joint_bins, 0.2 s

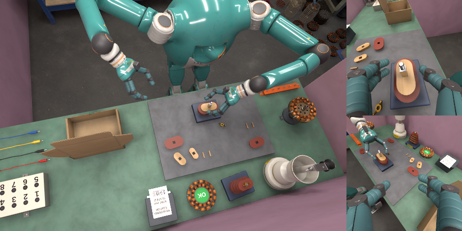R joints 101 144 -72 128 -31 55 -142, 347 -352 262, 54 54 -65, 76 -64 11, 59, tips 0 -39 145, 12 37 147, -12 38 146. L joints 104 59 -81 120 -75 29 -118, 407 -71 109, 0 -79 -61, -98 13 -16, 63, tips 0 41 146, 12 -39 146, -12 -40 147. Torso joints 437. Base. Camera 742 -404 1062, -31 15 -94, 23 97 8

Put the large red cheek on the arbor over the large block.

128 128 128 128 128 128 128 120 128 128 128 128 128 128 128 128 128 138 113 132 111 130 134 137 128 128 128 128 128 128 128 128 128 128 128 128 128 128
